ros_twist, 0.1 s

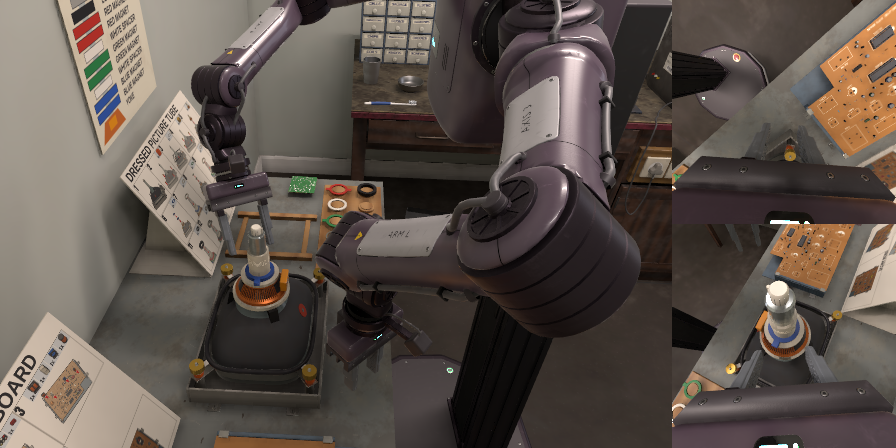R 446 43 219, -23 49 -84, 91 42 0, 60. L 254 283 159, 0 -1 -100, 76 66 -1, 38. Base. Camera 322 775 834, -3 -79 -61, -100 3 2

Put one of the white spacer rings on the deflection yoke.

right_twist: {linear: {x: -0.117, y: -0.171, z: -0.093}, angular: {x: 0.00, y: 0.00, z: -0.49}}
right_gripper: {position: 0.060}
left_twist: {linear: {x: 0.000, y: 0.000, z: 0.000}, angular: {x: 0.00, y: 0.00, z: 0.00}}
left_gripper: {position: 0.038}
cmd_vel: {linear: {x: 0.000, y: 0.000}, angular: {z: 0.00}}
